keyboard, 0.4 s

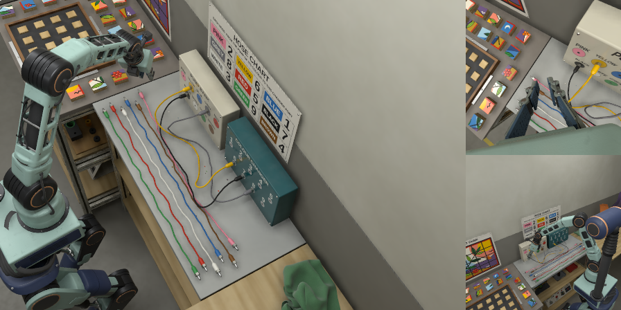R -218 1368 1246, 10 91 41, 98 -1 -21, 24. Base. Camera 1543, 5 83 56, 100 -6 0

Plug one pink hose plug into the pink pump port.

> a17 f57 w13 q23
